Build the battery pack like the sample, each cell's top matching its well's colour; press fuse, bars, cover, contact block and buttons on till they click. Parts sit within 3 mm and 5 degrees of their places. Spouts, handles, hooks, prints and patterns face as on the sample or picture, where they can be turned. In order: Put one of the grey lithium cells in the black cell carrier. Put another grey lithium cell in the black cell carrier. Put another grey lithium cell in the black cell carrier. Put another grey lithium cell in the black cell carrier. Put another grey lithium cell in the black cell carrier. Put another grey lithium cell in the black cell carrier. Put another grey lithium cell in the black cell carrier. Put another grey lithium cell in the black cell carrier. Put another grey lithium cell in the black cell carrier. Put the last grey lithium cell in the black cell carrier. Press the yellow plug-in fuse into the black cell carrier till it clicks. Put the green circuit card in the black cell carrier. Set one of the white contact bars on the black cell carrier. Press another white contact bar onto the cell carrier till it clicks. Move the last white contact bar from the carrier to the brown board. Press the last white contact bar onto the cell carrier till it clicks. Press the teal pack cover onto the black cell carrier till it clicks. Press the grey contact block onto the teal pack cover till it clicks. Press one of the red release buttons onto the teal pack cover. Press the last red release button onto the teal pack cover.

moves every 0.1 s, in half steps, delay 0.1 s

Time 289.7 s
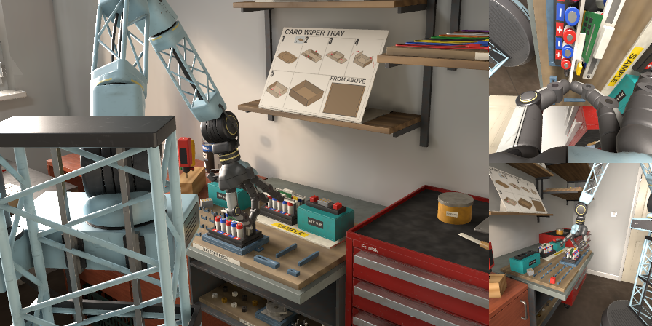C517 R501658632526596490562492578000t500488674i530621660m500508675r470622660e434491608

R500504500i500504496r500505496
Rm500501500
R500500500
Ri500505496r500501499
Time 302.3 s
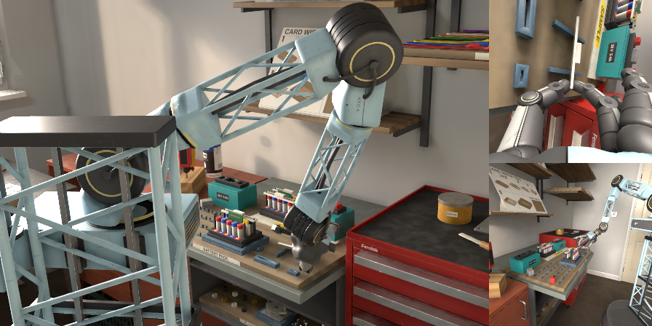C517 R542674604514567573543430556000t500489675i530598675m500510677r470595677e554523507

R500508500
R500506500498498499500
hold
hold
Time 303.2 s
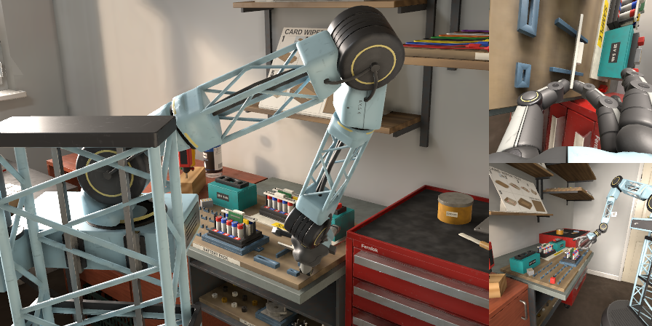C517 R542675604513567573543430557001t500487676i530598675m500511678r470595677e555524507

R498498495t500500499m500500499
R497498492t500499499m500501499
R496498490t500496499m500503499
R496500490m500504500
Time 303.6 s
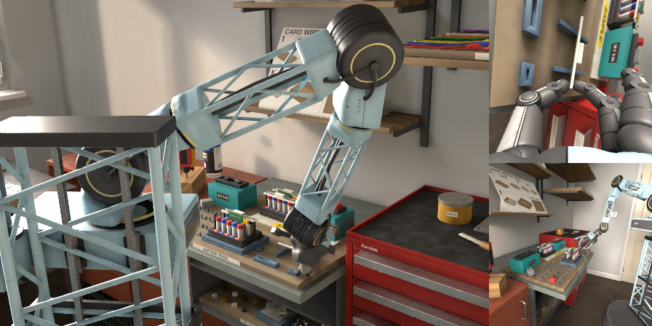C517 R542675602513567573543430557003t500486675i530598675m500513677r470595677e554524507

R495500491t500497500m500503500
R495498491i500510494m500501501r500511494
R494490489t500499501i500515491r500517491
R494478489t500496501i500516490m500503501r500517490
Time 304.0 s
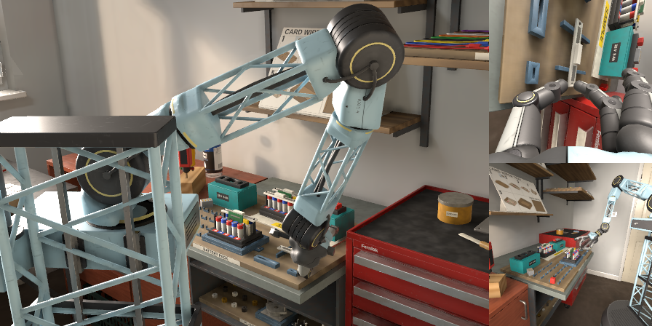C517 R541674600513567573543430557010t500483675i530602673m500516678r470599674e554523505

R495466491t500492501i500514490m500506500r500516489e482468480
R498462495t500490501i500511491m500509500r500513490
R499474497i500509492r500511491
R498490499t500495500i500507494r500507494
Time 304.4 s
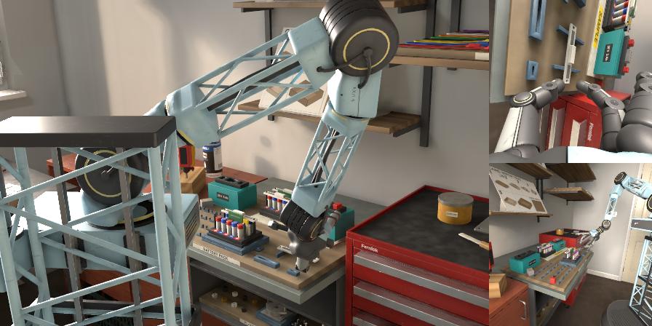C517 R540668598513567573543430557020t500477676i530618663m500521678r470617663e550517502

hold
Rr500502498
hold
hold
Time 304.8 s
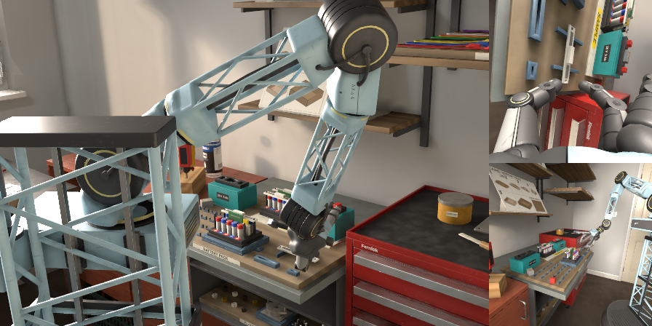C517 R540667598513567573543430557029t500472676i530625657m500525678r470624657e550516501

R491482505490508509500
R482468508479518520500t500498500m500502500
R475462514471524525500t500495500m500505500
R474466511468528526500t500492500m500508500
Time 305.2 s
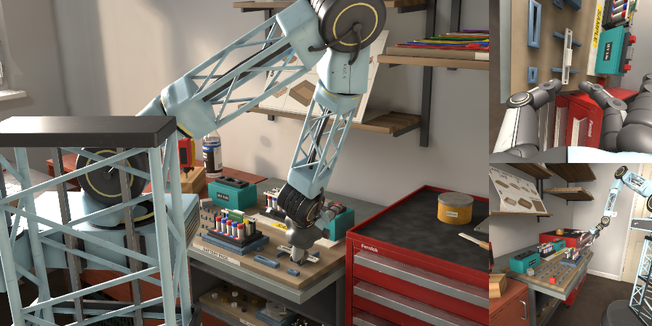C517 R538663599513575565554440559031t500472676i530625657m500526678r470624657e546508507

R478472511469528524500t500489500m500511500
R481480510473528519500t500488500m500512500e433432591
R485486509477526514500t500488500m500512500e436444588
R486488507478524513500t500488500m500512500e435452590
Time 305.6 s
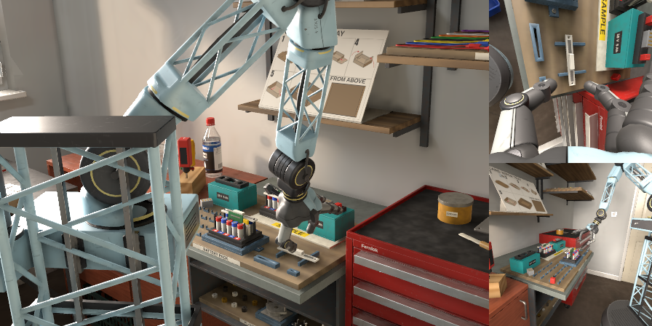C517 R533658600511588545574462556054t500461676i530625657m500538678r470624657e531489527

R489490506480522511500t500487500m500512500e437460587
R489494506484522508500t500487500m500512500e440468579
R491496505484522507500t500487500m500512500e443476576
R493496506484522507500t500487500m500512500e441478575
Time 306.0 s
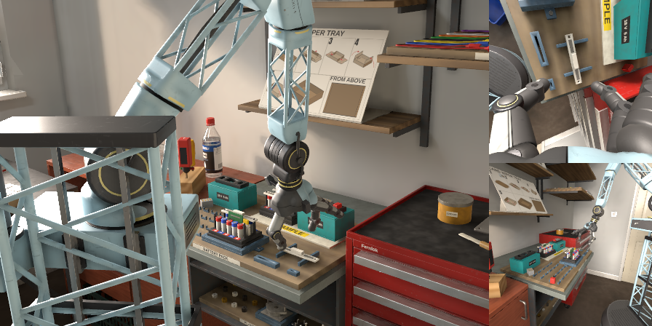C517 R531657601510594532585475547081t500447676i530625657m500552678r470624657e519481543

R493496506484520507500t500487500m500512500e439482575
R491496505485520505500t500487500m500512500e440486573
R494498504486522503500t500487500m500512500
R494498504488522502500t500487500m500512500
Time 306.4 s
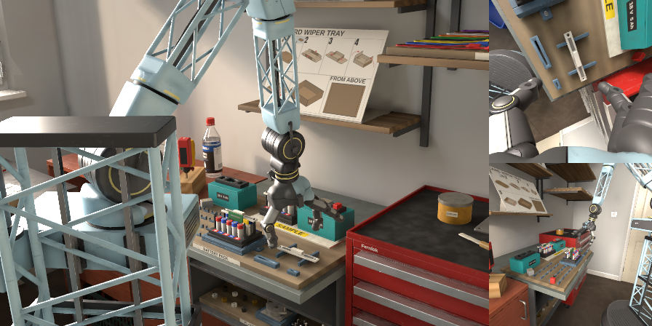C517 R529656602510597520592483534110t500433676i530625657m500566679r470624657e507478557

R493500506488522502500t500486499m500511499
R494500504488524504500t500488499m500511499
R493500506488528504500t500489499m500509499e438504568
R493500506487530501500t500494500m500506500e440508564
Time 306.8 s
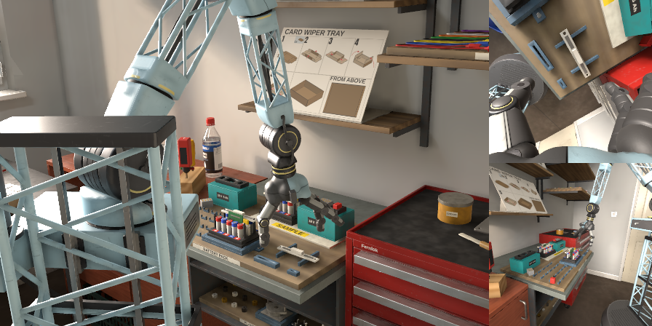C517 R528656602510599510598488518138t500418676i530625657m500580678r470624657e496477571

R493502506487532501500
R494504509489538500500
R495508513489548500500e448520565
R498512516491556501500e457528564
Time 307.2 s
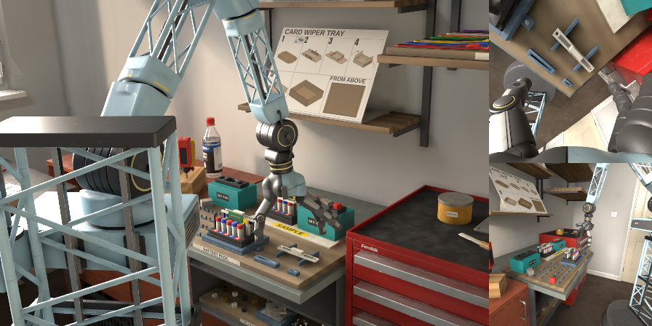C517 R527657604510599499599490492147t500414676i530625657m500584678r470624657e484479583

R504520521495560502500
R511530526500560504500
R520538532506556507500
R525540534510546508500
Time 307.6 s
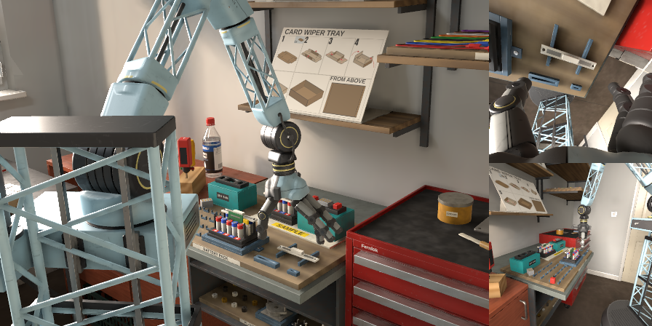C517 R528662609506600493586492450147t500414676i530625657m500584678r470624657e479486595

R526536532510534508500
R520526525509522506500
R509512515506510502500
hold
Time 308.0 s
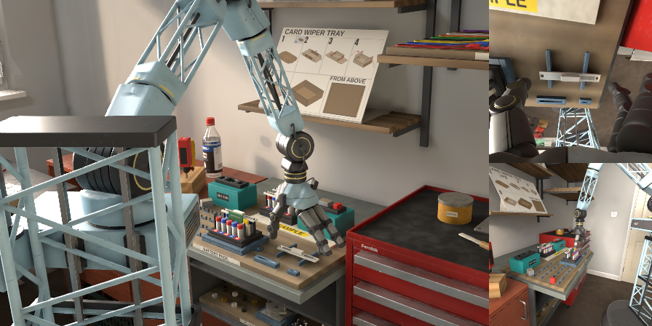C517 R533669615500600498572499431147t500414676i530625657m500584678r470624657e488493597

R500498500
hold
hold
R498510499
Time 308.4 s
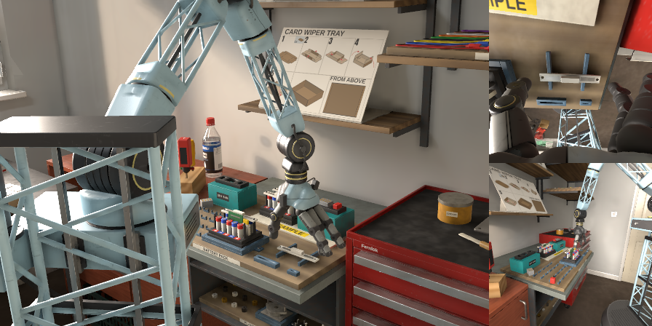C517 R533669615500600499572499431147t500414676i530625657m500584678r470624657e489493597

R498520499502498501500
R500526500
R503524499
R498524499
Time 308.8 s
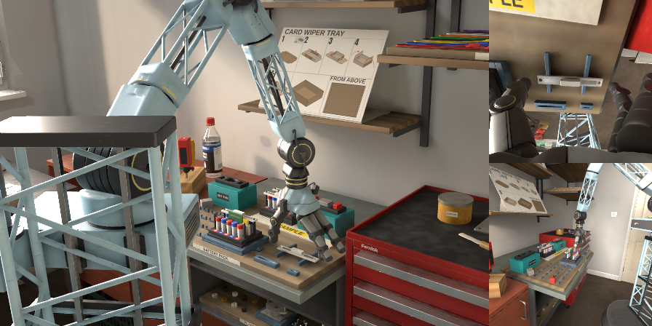C517 R533673615499600499573500431147t500414676i530625657m500584678r470624657e492496597

R498522499t500502500m500498500
R501516498t500505500m500495500
R501508498t500505500m500495500
Rt500504500m500495500
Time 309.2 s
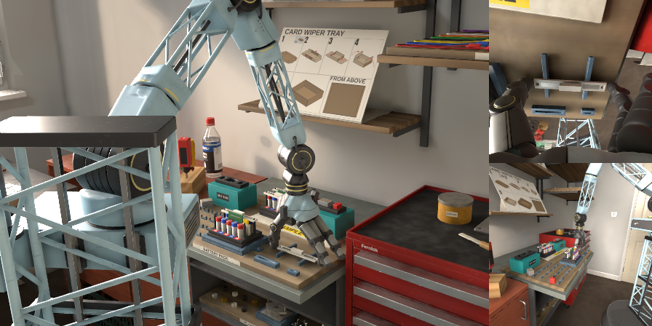C517 R533677615499600499573500432140t500417676i530625657m500581678r470624657e495499598

Rt500503500m500495500
R500500500m500495500
Rt500502500m500495500
Rt500505502i500499501m500489502r500499501
Rt500523504i500494505m500464502r500496503
R500496500t500540503i500493506m500440496r500494505
R500470500t500545501i500493506m500434491r500492506
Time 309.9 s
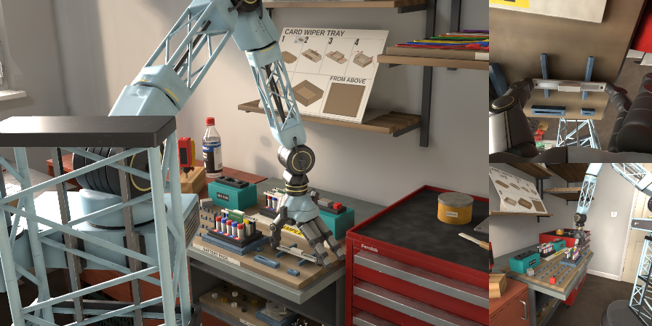C517 R533677615499600500573500432129t500420677i530624658m500573678r470623658e496499598

R496442500t500547500i500492506m500433490r500492506
R481422503t500547499i500492506r500492506
R463420511501500503500i500492506r500492505
R440426525i500492505r500492505
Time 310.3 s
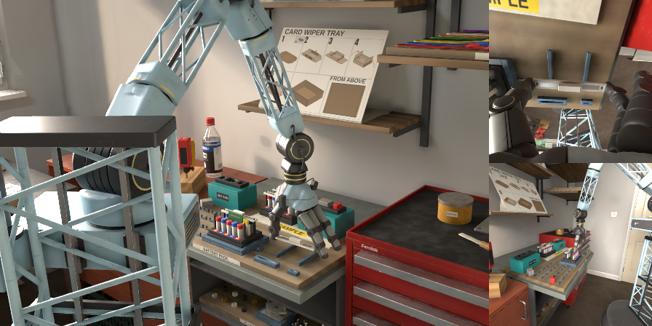C517 R531666615500600500573500432127t500422677i530614666m500573679r470614664e488491595

R421436539501500503500t500545500i500492505m500432490r500492505
R406454550501500503500i500493504r500494504
R401470559501500503500i500493504r500494504
R400488565i500494503r500494504
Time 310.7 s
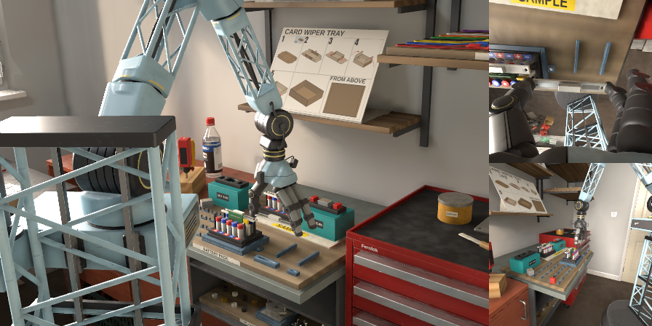C517 R515653623498600502573503431127t500422676i530605671m500572679r470605670e472481592

R401500568499500502500i500495503r500493504
R411514565i500496502r500493504
R425524558498500499500
R443528544496500498500
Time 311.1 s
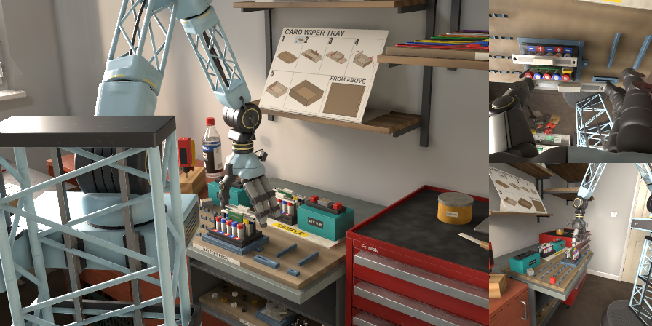C517 R497652635497600501572503431127t500422676i530599675m500572679r470599674e456481597

R459526531
R481514516t500547500i500498500r500499500
R496504505500500500500
hold
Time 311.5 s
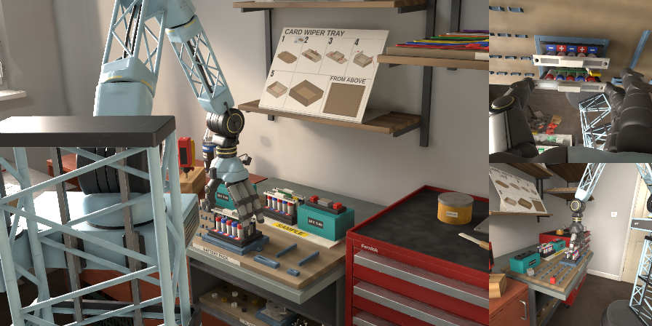C517 R485657644498600499572501431127t500422676i530597676m500572679r470595676e448486603

hold
hold
hold
hold
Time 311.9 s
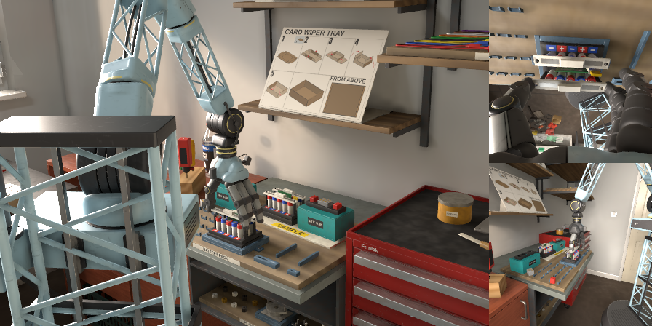C517 R485657644498600499572500431127t500422676i530595676m500572679r470595676e448486604

hold
R501502498
R502506496
R502508496503498499500
R501508498
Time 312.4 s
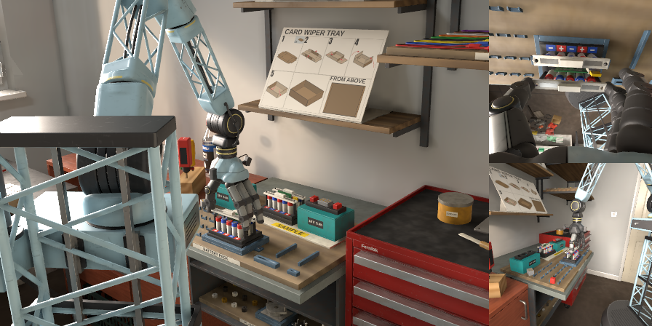C517 R485658643498600499572500431127t500422676i530595676m500572679r470595676e448487604

R501508498
R498510499
R498510499
R500510500
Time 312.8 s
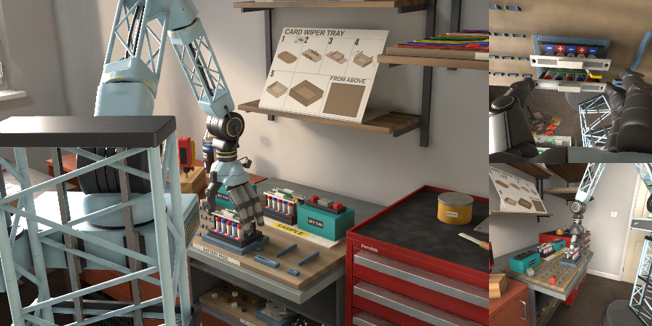C517 R485660643499600500573501432127t500422676i530595676m500572678r470595676e450487604

R502512501
R500512500
R500512500
R502516501
